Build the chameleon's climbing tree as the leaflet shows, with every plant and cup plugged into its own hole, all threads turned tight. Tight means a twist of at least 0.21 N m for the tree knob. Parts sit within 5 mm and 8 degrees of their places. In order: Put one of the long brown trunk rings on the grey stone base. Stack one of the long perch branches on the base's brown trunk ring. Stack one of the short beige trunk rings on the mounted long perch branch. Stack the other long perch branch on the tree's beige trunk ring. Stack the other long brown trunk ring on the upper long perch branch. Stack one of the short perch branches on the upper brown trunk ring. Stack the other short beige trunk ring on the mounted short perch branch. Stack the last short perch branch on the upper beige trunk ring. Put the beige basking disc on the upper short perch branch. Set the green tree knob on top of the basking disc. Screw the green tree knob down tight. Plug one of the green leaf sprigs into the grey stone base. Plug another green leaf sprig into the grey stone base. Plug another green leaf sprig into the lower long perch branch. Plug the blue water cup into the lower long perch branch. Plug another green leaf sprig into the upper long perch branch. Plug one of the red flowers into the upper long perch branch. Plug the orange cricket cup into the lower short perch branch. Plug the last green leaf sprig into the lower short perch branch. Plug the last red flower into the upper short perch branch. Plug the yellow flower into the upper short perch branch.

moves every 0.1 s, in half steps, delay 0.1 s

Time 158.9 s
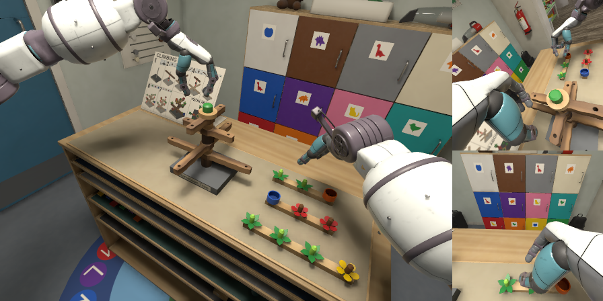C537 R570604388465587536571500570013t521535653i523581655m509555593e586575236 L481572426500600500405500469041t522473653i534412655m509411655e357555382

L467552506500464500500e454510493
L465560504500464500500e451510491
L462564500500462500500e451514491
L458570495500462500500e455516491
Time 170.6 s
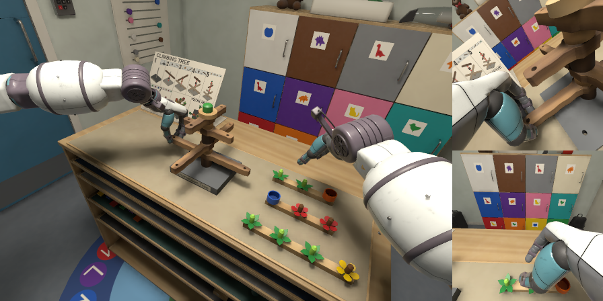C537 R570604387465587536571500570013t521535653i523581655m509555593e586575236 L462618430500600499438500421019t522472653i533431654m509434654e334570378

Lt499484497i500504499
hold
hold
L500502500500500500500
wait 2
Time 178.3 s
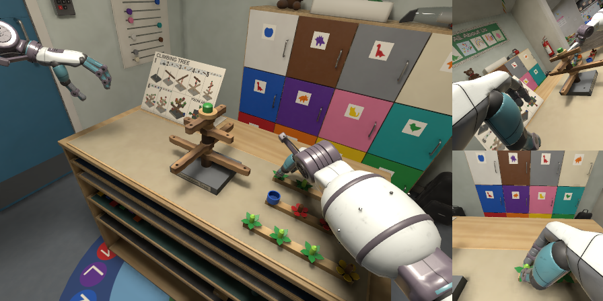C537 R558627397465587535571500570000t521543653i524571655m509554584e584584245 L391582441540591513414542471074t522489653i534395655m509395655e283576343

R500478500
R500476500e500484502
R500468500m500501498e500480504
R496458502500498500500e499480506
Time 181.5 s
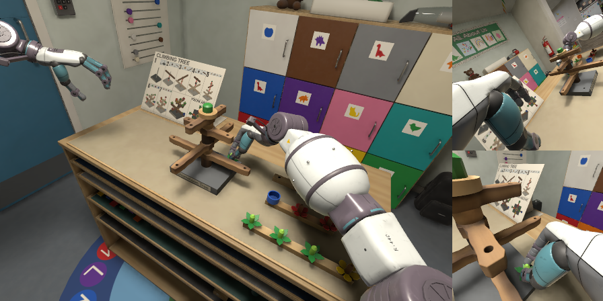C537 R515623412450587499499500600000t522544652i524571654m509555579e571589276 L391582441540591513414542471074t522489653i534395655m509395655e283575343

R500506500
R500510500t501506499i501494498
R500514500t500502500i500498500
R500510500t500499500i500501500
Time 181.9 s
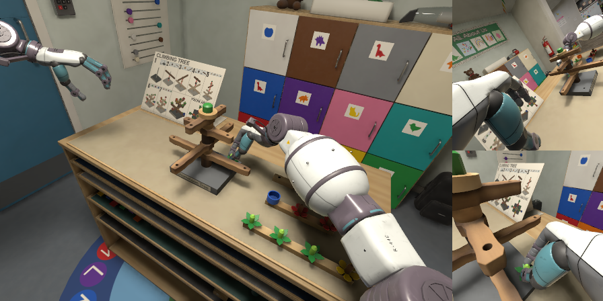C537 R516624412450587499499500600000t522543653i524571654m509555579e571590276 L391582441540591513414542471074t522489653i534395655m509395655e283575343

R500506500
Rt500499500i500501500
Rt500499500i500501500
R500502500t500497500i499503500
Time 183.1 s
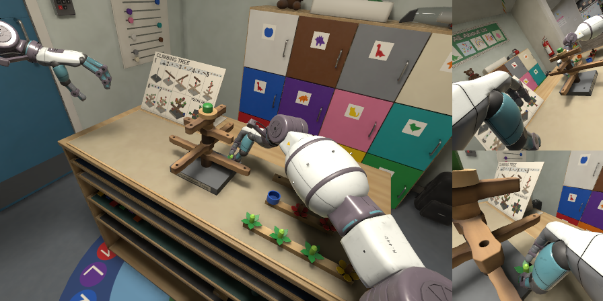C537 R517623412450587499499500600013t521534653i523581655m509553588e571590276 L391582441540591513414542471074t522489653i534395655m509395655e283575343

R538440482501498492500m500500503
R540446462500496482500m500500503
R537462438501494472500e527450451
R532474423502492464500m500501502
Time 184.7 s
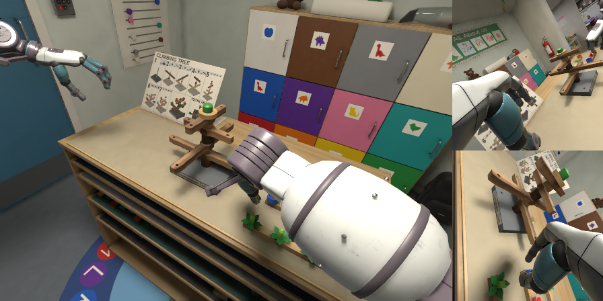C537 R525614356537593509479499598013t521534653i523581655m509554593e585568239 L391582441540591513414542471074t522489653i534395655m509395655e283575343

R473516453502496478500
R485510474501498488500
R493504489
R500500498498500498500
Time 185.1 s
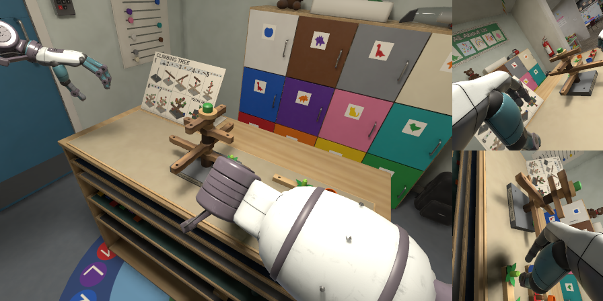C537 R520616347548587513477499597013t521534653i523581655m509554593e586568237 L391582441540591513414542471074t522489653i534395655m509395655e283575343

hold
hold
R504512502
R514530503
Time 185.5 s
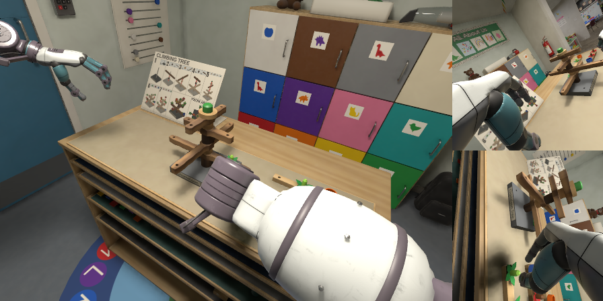C537 R520616347549586512477500597013t521534653i523581655m509554593e586568238 L391582441540591513414542471074t522489653i534395655m509395655e283575343

R520542504
R520540504t500499500e506514485
R516534504t500503500i500497500
R515526506t500504500i500495500
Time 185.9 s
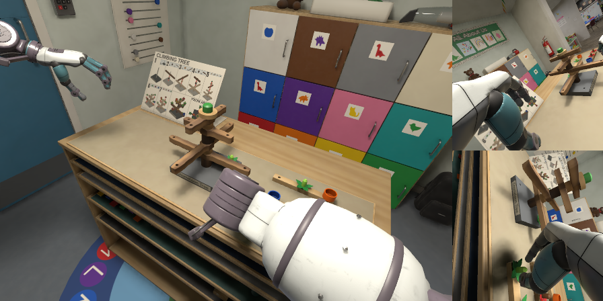C537 R524624348549586512477500597013t521534653i523581655m509554593e586572236 L391582441540591513414542471074t522489653i534395655m509395655e283575343

R510520503
Rt500503500i501495500
Rt500503500i501495500
Ri501495500
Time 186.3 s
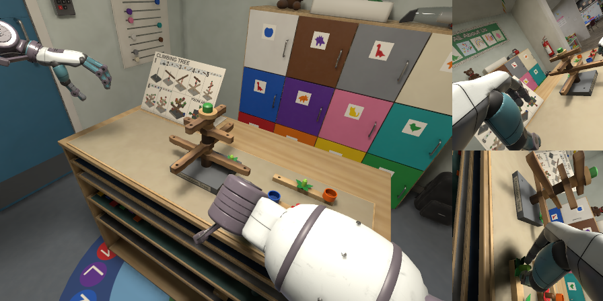C537 R526627348549586512477500597006t522539653i524576655m509554593e586573235 L391582441540591513414542471074t522489653i534395655m509395655e283575343

R500500500t500503500i501495500
Rt500503500i500495500
Rt500501500i500498499
Rt500504499i500496498m500500498
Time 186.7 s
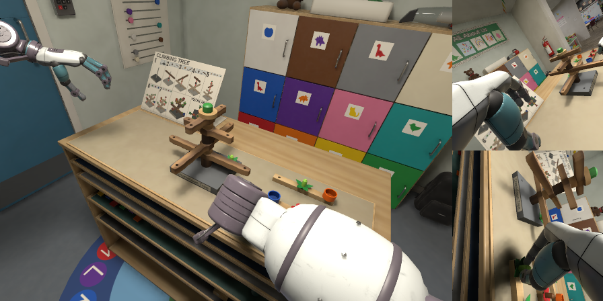C537 R526627348549586512476500597002t521540653i524571656m509554593e586573235 L391582441540591513414542471074t522489653i534395655m509395655e283575343

Rt501507498i502493497m500499496
Rt501509497i501492497
Ri501491498m500500496
Rt501508498m500500496
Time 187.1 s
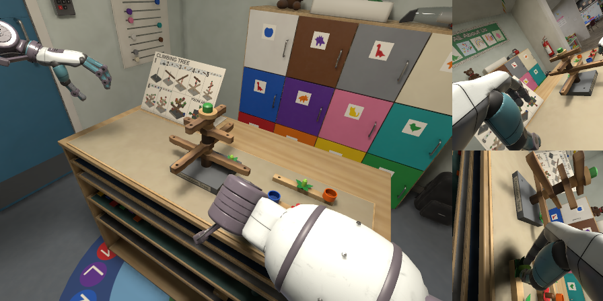C537 R526627348549586512477500597000t522542653i524571654m509554589e586573235 L391582441540591513414542471074t522489653i534395655m509395655e283575343

Rm500500496
Rm500500496
hold
R500494500m500500496
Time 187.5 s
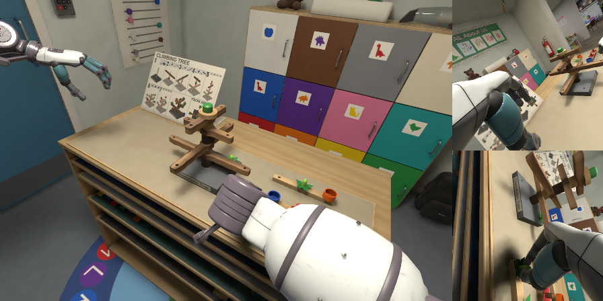C537 R526627348549586512477500597000t522542653i524570655m509554584e586573235 L391582441540591513414542471074t522489653i534395655m509395655e283575343

R500486500
R500478500m500500496
R500476500
R500470500
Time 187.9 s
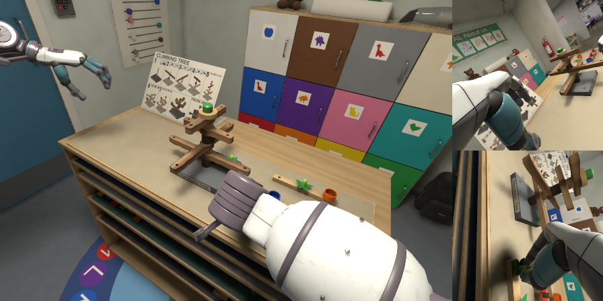C537 R526624348549586512476500597000t522542653i524570655m509554580e586572235 L391582441540591513414542471074t522489653i534395655m509395655e283575343

R500460500m500502499
R481450508
R452444517e488464551
R423446528e477458586
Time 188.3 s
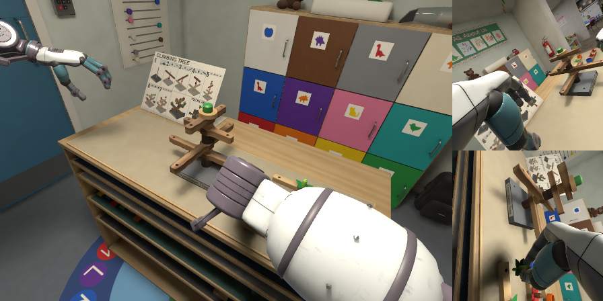C537 R523616349549587512477500597000t522542653i524570655m509556579e586569236 L391581441540591513414542471074t522489653i534395655m509395655e283575343

R408452534e469456601
R401458538e460458608 Le500502500
R404458536
R404458534
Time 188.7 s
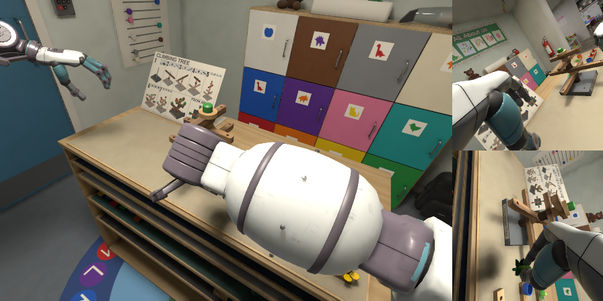C537 R504606356549587512476500597000t522542653i524570655m509556579e580560255 L391582441540591513414542471074t522489653i534395655m509395655e283574342

R402456536
R402458536
R402458536t501509498i502491497e432458591
R404458536502502500500e428456585
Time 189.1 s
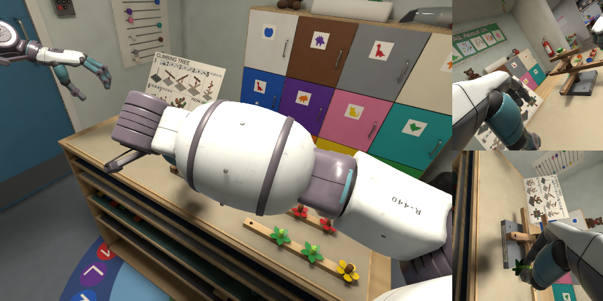C537 R484597363549587511477500597000t522542653i524570655m509556579e568552277 L391582441540591513414542471074t522489653i534395655m509395655e283575343

R403460538e423458582
R410470551
R422486568
R453512583
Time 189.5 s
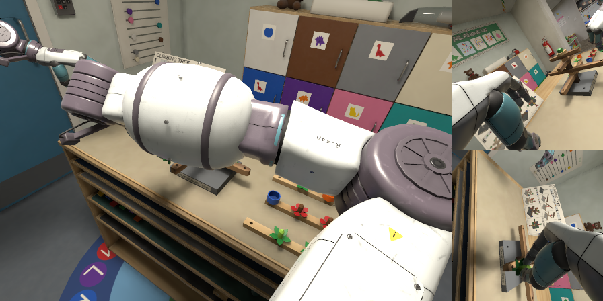C537 R464589373549587511478500597000t522543653i525570655m509556579e552544294 L391582441540591513414542471074t522489653i534395655m509395655e283575343

R486536593
R516554592
R533562588
R540564581
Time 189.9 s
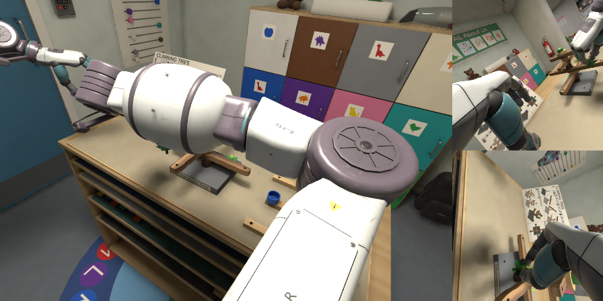C537 R462597391549587511478501598000t522543653i525570655m509556579e543548304 L391582441540591513414542471074t522489653i534395655m509395655e283575343

R538562573
R528556553
R517548530
R509532511
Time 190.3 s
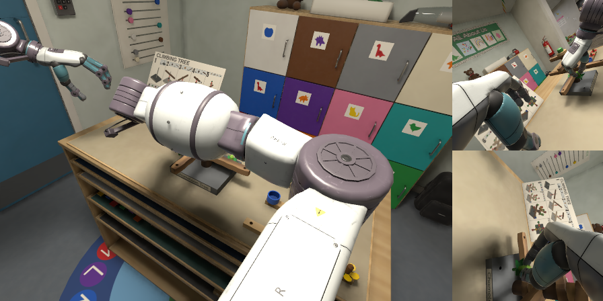C537 R468609405549587511478500598000t522543653i525570655m509556579e542556307 L391582441540591513414542471074t522489653i534395655m509395655e283575343

hold
hold
hold
R500504500
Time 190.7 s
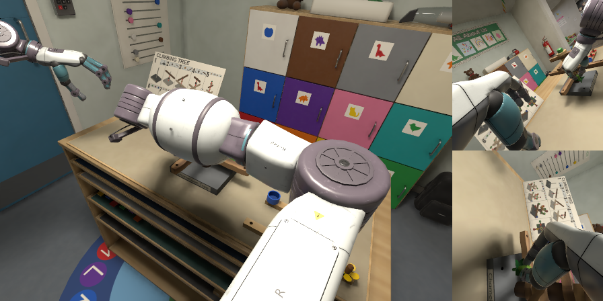C537 R468612405549587512478500597000t522543653i525570655m509556579e543559307 L391582441540591513414542471074t522489653i534395655m509395655e283575343

R498520500504500500500
R496536498508500501500
R498542498508500501500
R500540500
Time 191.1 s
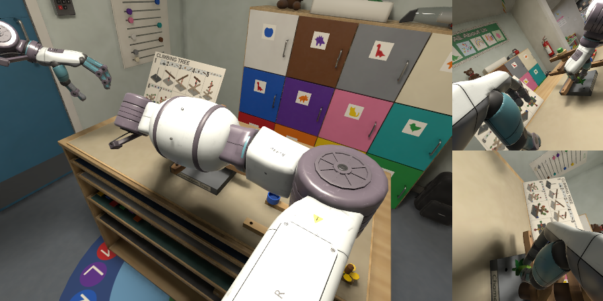C537 R468617405548586515478496597000t522543653i525570655m509556579e543561307 L391582441540591513414542471074t522489653i534395655m509395655e283575343

R500532500
R500520500
R500510500
hold
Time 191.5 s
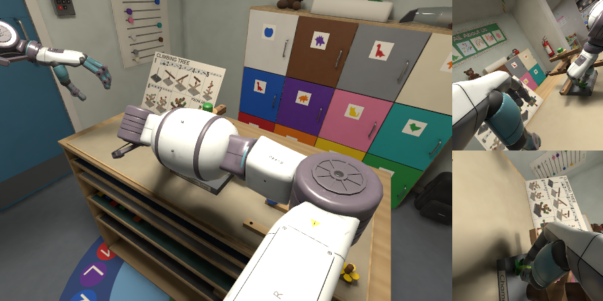C537 R468622405548586516478495597000t522543653i525570655m509556579e544565308 L391582441540591513414542471074t522489653i534395655m509395655e283575343

hold
hold
R500506500
R500512500t501506499i500493498
R500514500t500502499i500498499
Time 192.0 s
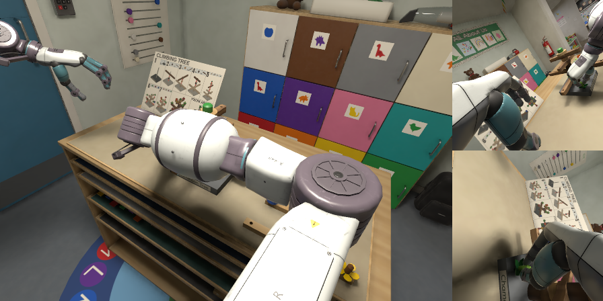C537 R468623405548586516478495597000t522543653i525570655m509556579e544565308 L391582441540591513414542471074t522489653i534395655m509395655e283575343

R500510500t500499500i500501500
hold
Rt500499500i500501500
Ri500501500
Rt500497500i500503500
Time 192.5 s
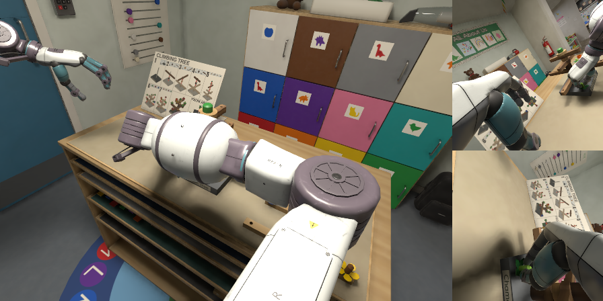C537 R468625405548586516478495597003t521541653i525571655m509556579e544566308 L391582441540591513414542471074t522489653i534395655m509395655e283575343

Rt500493500i499509500m500499504
Rt500492500i498509500m500500507
Rt500495500m500500507
Rt500499500m500500504
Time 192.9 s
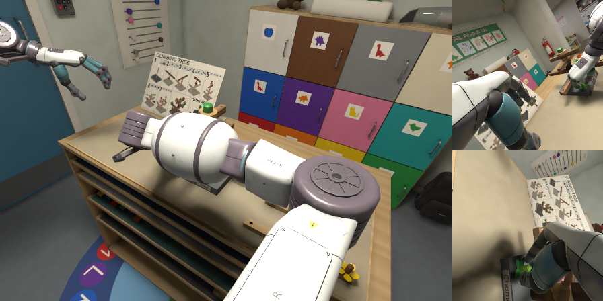C537 R468625405548586516478495597013t521534653i524580655m509555584e544566308 L391582441540591513414542471074t522489653i534395655m509395655e283575343

Rm500500503
R496492498m500500503
R485472494
R473450489m499500503
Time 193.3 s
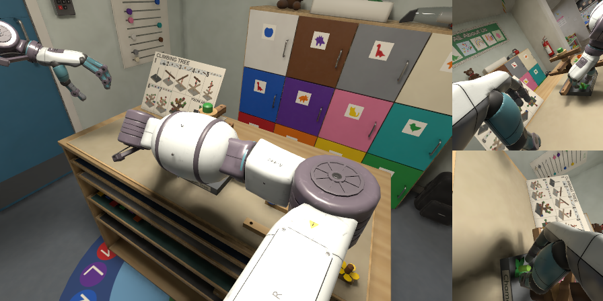C537 R468624405548586515478495597014t521534653i523581655m509555588e544566308 L391582441540591513414542471074t522489653i534395655m509395655e283575343

R469432485
R479420476500502500500m500500502
R494408465m500500502
R507400454
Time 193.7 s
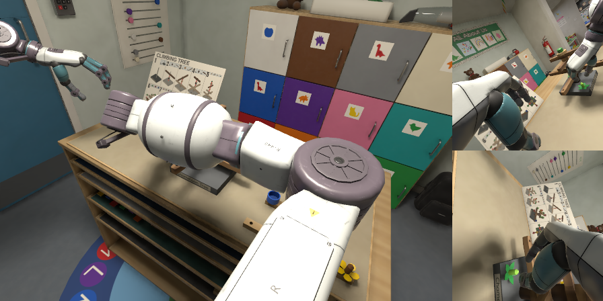C537 R462609401548586516478495597014t521534653i523581655m509555591e541559308 L391582441540591513414542471074t522489653i534395655m509395655e283575343

R515398451498502500500m500499502
R518398450498504500500
R516396449
R518396450
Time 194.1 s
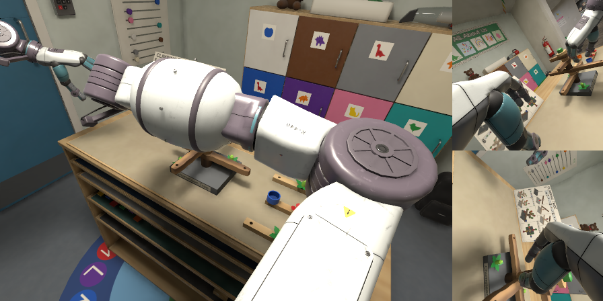C537 R465588391548586515479495598013t521534653i523581655m509554593e545547302 L391582441540591513414542471074t522489653i534395655m509395655e283575343

R522398450498504500500
R530402449
R542408450498506500500
R563424455498508500500
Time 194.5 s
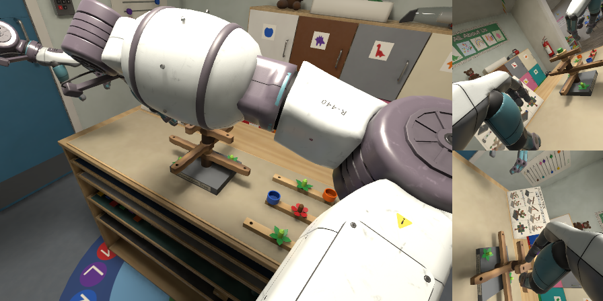C537 R470567380549586514481495598013t521534653i523581655m509554593e549536293 L391582441540591513414542471074t522489653i534395655m509395655e283575343

R586452465498508500500
R603486479498510500500
R607520494498510500500
R604544505496510500500
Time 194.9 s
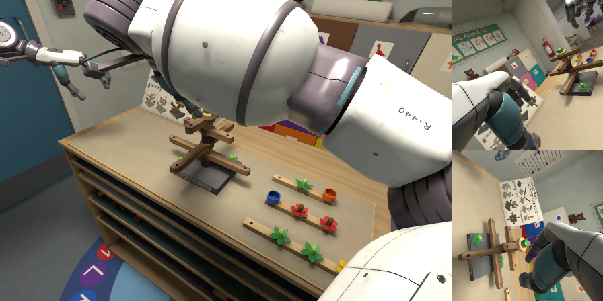C537 R489559373549586510487496599013t521534653i523581655m509554593e558533281 L391581441540591513414542471074t522489653i534395655m509395655e283575343

R597560513496508500500
R593566516498508500500
R591570518500508500500
R591568518500508500500
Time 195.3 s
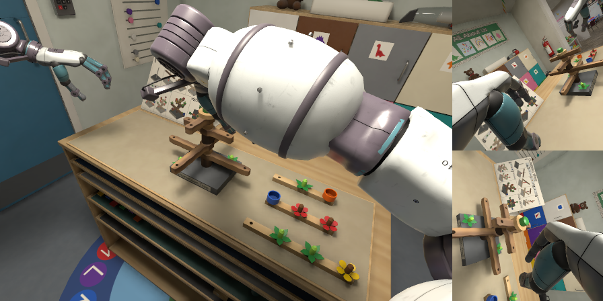C537 R509572376550587505493498600013t521534653i523581655m509554593e568543272 L391582441540591513414542471074t522489653i534395655m509395655e283575343

R591570518500508500500
R591570518500508500500
R589570518498508498500
R589568518500508498500
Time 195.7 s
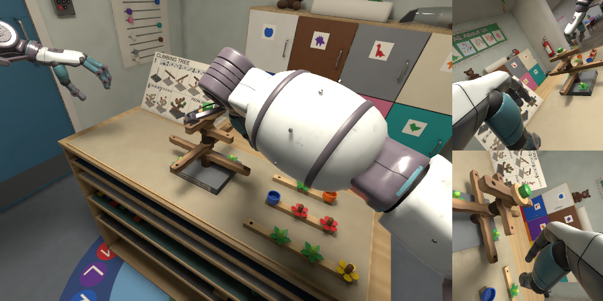C537 R530588380550587501500499600013t521534653i523581655m509554593e575555265 L391582441540591513414542471074t522489653i534395655m509395655e283575343

R591568518500508500500
R591570518500506500500
R591568518500506500500e515530475
R589570518500508500500
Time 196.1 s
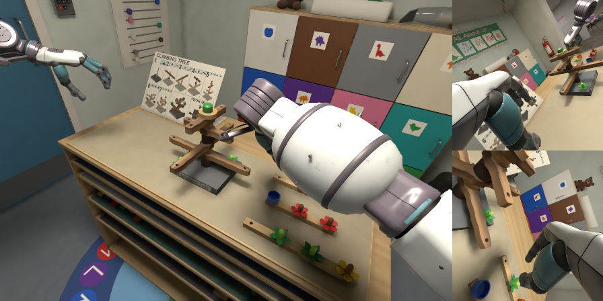C537 R547601383550587498505499600013t521534653i523581655m509554593e578562261 L391582441540591513414542471074t522489653i534395655m509395655e283575343

R587564517500508500500
R577560514500506500500
R559546510500504498500
R537528508
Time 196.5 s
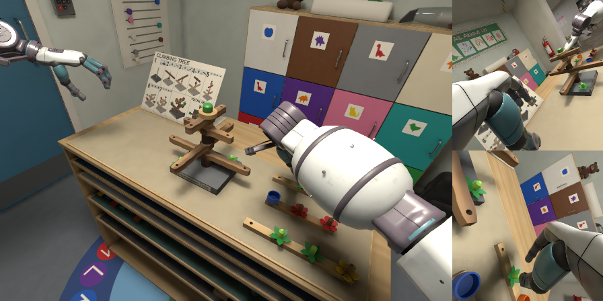C537 R564614387549587495510500599013t521534653i523581655m509554593e580568258 L391582441540591513414542471074t522489653i534395655m509395655e283575343

R516512504
hold
hold
R500500500500502500500
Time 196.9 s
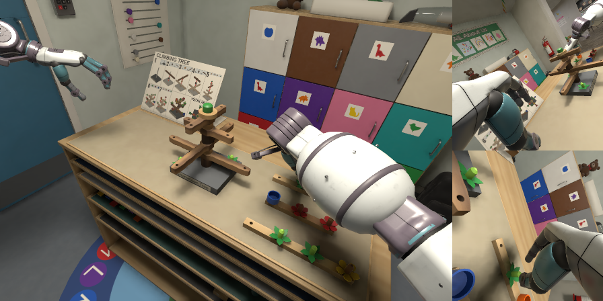C537 R567616387550586495510500599013t521534653i523581655m509554593e580570257 L391582441540591513414542471074t522489653i534395655m509395655e283575343

hold
hold
R510516499
R520534498
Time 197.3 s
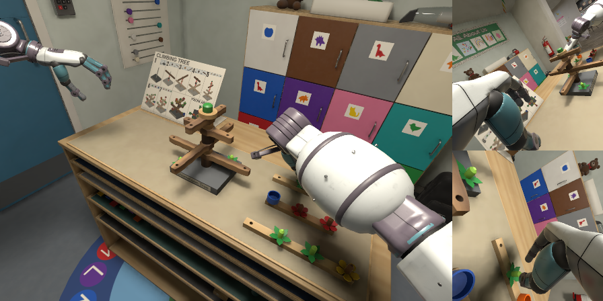C537 R568617387550586495511500599013t521534653i523581655m509554593e580570257 L391582441540591513414542471074t522489653i534395655m509395655e283575343

R526542497
R523536496t500501500i500497500
R518530498t500504500i501494500
R514526498i501494500
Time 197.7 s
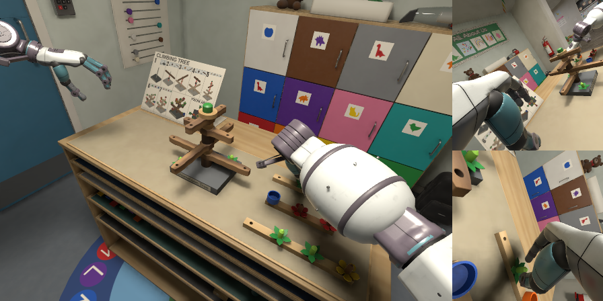C537 R572624387550586494511500599012t521535653i523580655m509554593e581573256 L391582441540591513414542471074t522489653i534395655m509395655e283575343

R508516499t500504500i501494500
Rt500504500i501494500
Ri500495500
Rt500504500i500495500
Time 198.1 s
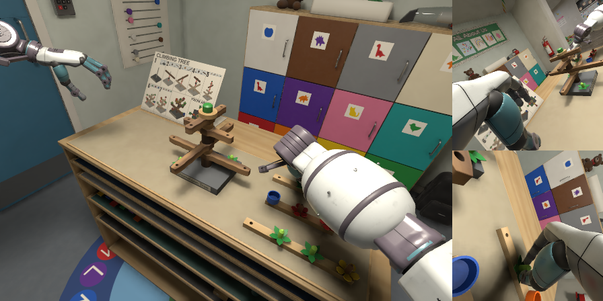C537 R574627386550586494511500599004t521540653i524573655m509554593e581575255 L391582441540591513414542471074t522489653i534395655m509395655e283575343

R500500500t501500500i500497499
Rt500503499i501494498m500500499
Rt501507498i502491497m500499496
Rt501510497i502491497
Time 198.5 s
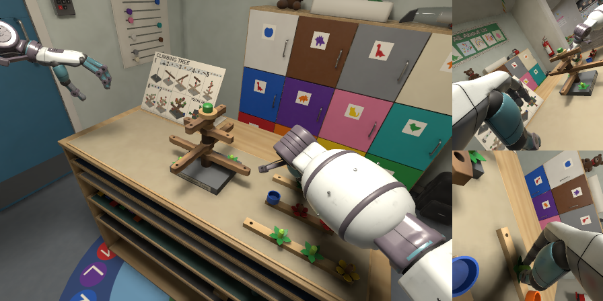C537 R574627387550586494511500599002t522540653i524570655m509554592e581575255 L391582441540591513414542471074t522489653i534395655m509395655e283575343

Rm500500496
Ri501491497m500500496
Rm500500496
Rm500500496
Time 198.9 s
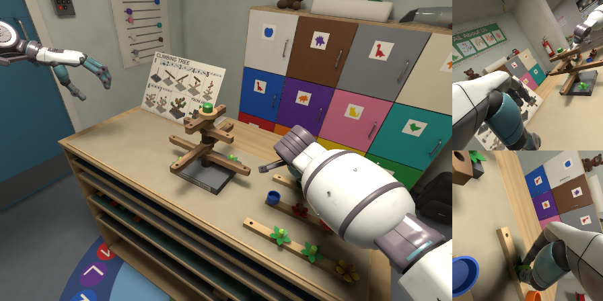C537 R574627387550586495511500599000t522541653i525570655m509554587e581575255 L391582441540591513414542471074t522489653i534395655m509395655e283575343

R500498500
R500490500m500500496
R500480500
R500476500m500500496
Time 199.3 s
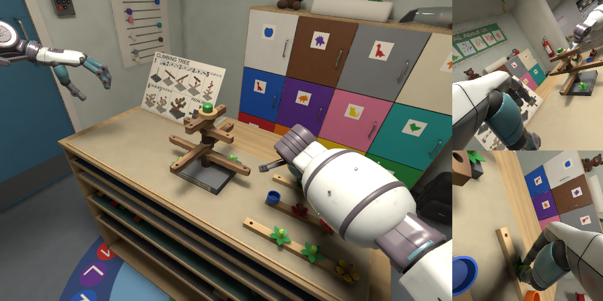C537 R574626387550586494511500599000t522542652i524569655m509554583e581575255 L391582441540591513414542471074t522489653i534395655m509395655e283575343

R498474500
R498462500
R493448505m500502499
R470436519500502500500
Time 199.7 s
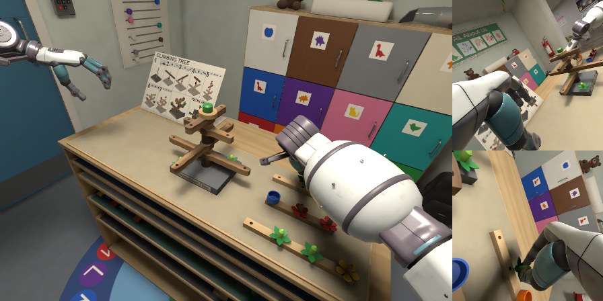C537 R574619387550586495511500599000t521542652i525569655m509554580e581572255 L391582441540591513414542471074t522489653i534395655m509395655e283575343

R442432532500506500500e476462554
R421430544500510500500e466456571
R414432547500510500500e459456578
R414436547498510500500
